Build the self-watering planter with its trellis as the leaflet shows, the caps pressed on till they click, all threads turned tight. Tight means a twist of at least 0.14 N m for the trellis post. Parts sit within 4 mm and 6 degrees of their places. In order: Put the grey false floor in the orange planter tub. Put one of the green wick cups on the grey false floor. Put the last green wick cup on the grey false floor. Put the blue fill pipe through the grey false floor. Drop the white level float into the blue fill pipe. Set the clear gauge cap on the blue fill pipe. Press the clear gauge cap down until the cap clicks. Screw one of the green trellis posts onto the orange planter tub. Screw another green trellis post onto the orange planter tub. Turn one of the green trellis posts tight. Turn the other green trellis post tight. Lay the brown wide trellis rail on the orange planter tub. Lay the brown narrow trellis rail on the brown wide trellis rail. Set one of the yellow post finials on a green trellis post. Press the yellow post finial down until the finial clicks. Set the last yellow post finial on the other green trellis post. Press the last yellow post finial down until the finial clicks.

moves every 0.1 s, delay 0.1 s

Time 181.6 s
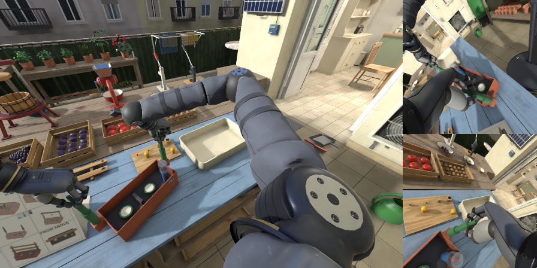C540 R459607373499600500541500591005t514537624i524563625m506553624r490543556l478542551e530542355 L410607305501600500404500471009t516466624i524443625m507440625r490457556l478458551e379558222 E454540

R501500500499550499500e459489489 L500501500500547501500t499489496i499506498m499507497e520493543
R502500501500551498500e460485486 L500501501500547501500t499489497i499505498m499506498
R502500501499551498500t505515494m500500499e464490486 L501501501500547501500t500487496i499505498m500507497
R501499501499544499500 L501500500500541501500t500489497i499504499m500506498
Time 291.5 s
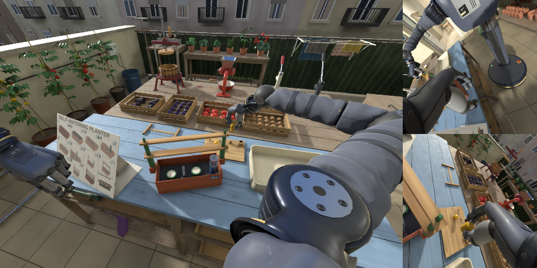C540 R539604393501600502446499584017t515531624i524563625m506564625r490541557l478542551e608551315 L408589305500600500402500521031t516476625i524430626m506430625r490460566l479461559e386546237 E454540

R454474486500495500500
R451479485500495500500
R450483485500495500500
R449487484500494500500
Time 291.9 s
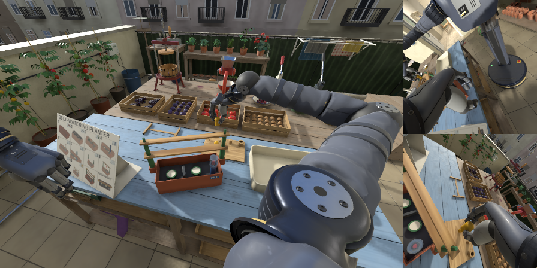C540 R519592387500600502439498579017t515531624i524563625m506564625r490542556l478542551e602551324 L408589305500600500402500521031t516476625i524430626m506430625r490460566l479461559e386546237 E454540

R448490484500494500500
R448491484500495500500
R448492483500495500500
R448492484501495500500e460498526 Le500500499
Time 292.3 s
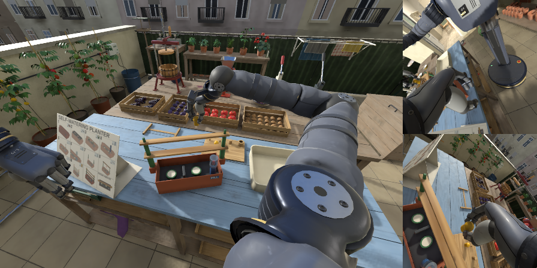C540 R496587380501600502433499574017t515531624i524563625m506564625r490542556l478542551e588552338 L408589305500600500402500521031t516476625i524430626m506430625r490460566l479461559e386546237 E454540

R448492484501495500500e456497524
R448491484500495501500e455496521
R447492483500494501500e453495518
R448493484501494500500
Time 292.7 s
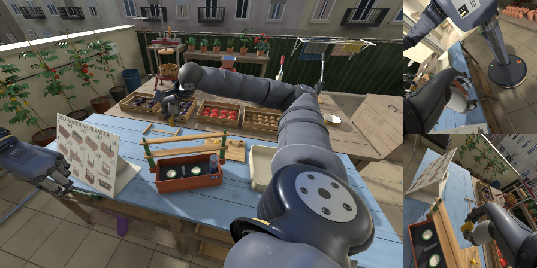C540 R472584374500600503427498569017t515531624i524563625m506564625r490542556l478542551e569551349 L408589305500600500402500521031t516476625i524430626m506430625r490460566l479461559e386546237 E454540

R450496484501495500500
R458503486500496501500
R469512490500497500500
R484515495501498500500
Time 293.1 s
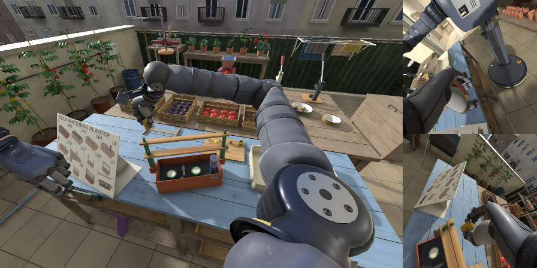C540 R450582367500600503422498563017t515531624i524563625m506564625r490542556l478542551e550550355 L408589305500600500402500521031t516476625i524430626m506430625r490460566l479461559e387546237 E454540

R495513498
R500509500500499501500
R501506500
hold
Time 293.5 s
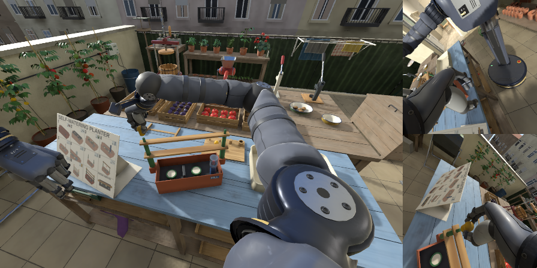C540 R446588366500600504421498561017t515531624i524563625m506564625r490542556l478542551e545552356 L408589305500600500402500521031t516476625i524430626m506430625r490460566l479461559e386546237 E454540

hold
R500500500
hold
hold
hold
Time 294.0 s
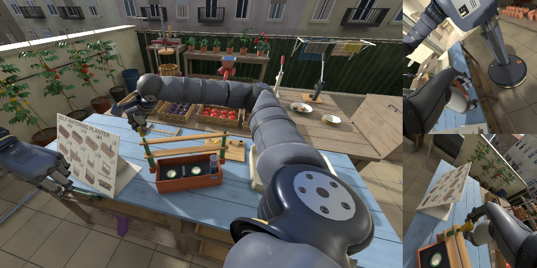C540 R446589366500600504421497561017t515531624i524563625m506564625r490542556l478542551e546552356 L408589305500600500402500521031t516476625i524430626m506430625r490460566l479461559e386546237 E454540

R500501499
R500503498501500501500
R501505498502500502500
R501505498502500502500
R501505498
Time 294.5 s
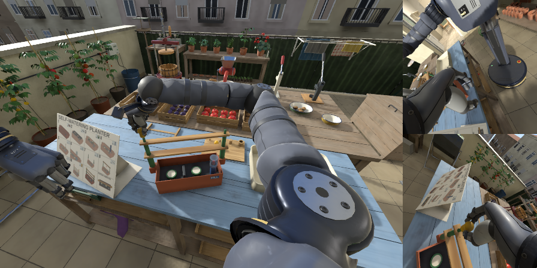C540 R446590366498600505421495561017t515531624i524563625m506564625r490542556l478542551e547553355 L408589305500600500402500521031t516476625i524430626m506430625r490460566l479461559e386546237 E454540

R501506499
R500506500
R500505500
R500505500t502512497m500493497r500501499
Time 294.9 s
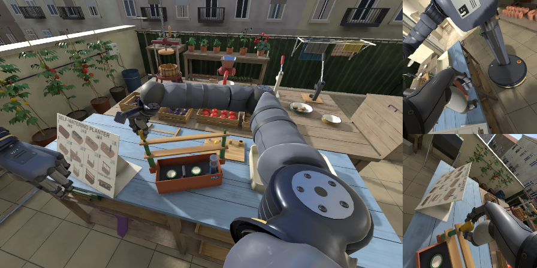C540 R446593365497600506421494561017t515531624i524563625m506564625r490542556l478542551e547554355 L408589305500600500402500521031t516476625i524430626m506430625r490460566l479461559e386546237 E454540

R500505500
R500506500
R500506500e501499500
R500505500
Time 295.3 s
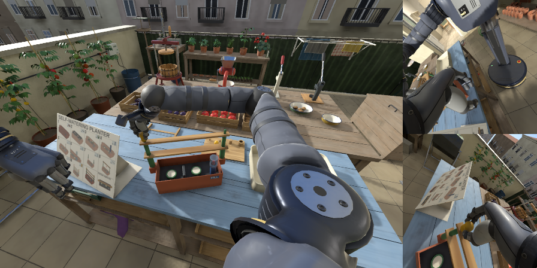C540 R446595365497600506421494561017t516531624i524563625m507563625r490543556l478542551e547555355 L408589305500600500402500521031t516476625i524430626m506430625r490460566l479461559e386546237 E454540

hold
hold
Rt500511496
Rt500505499i499497500m500497499
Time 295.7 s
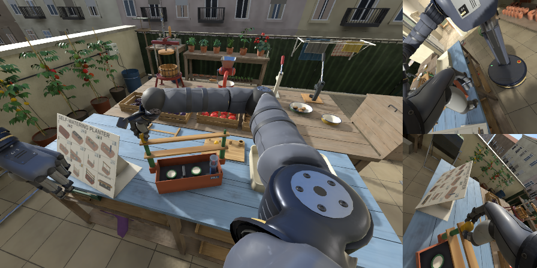C540 R446596365497600506421494560017t516531624i524563625m507563625r490543556l478542551e548555355 L408589305500600500402500521031t516476625i524430626m506430625r490460566l479461559e386546237 E454540

Rt500499500i500501500m500501500
Rt500499500i500502500m500502500
Rt500498500i500503500m500503500
Rt500497500i500504500m500503500
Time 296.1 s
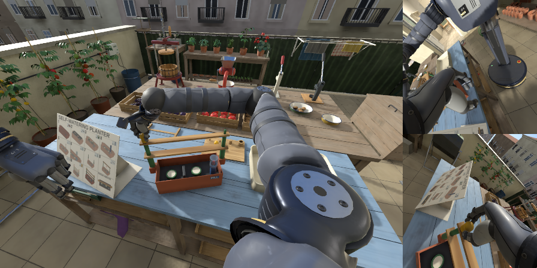C540 R446596365497600506421494560021t516529624i524565625m507565625r490543556l478542551e548555355 L408589305500600500402500521031t516476625i524430626m506430625r490460566l479461559e386546237 E454540

Rt500494500i500505500m500505500r500499502l500499502
Rr500499504
Rt499496500m500503500r500497505l501498505
Ri500501500r500499506l500499504
